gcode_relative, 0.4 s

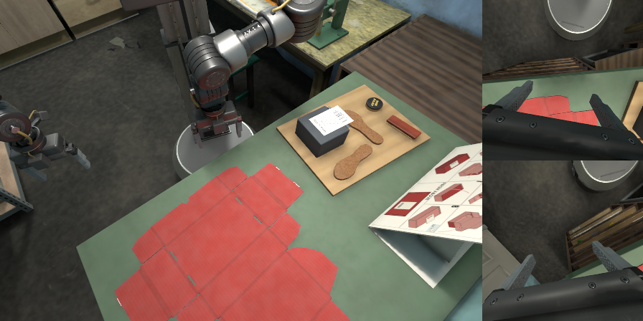R 429 -467 114, 0 0 -100, 0 100 0, 110. L 457 -23 93, 0 0 -100, 0 100 0, 110. Base. Camera 949 -81 727, -52 12 -84, 31 95 -5

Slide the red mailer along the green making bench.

T1 G91 G1 X1.1 Y1.8 Z0.1
T2 G91 G1 X0.1 Y1.1 Z0.1
M100 (base) 15.9 -0.3 -0.7
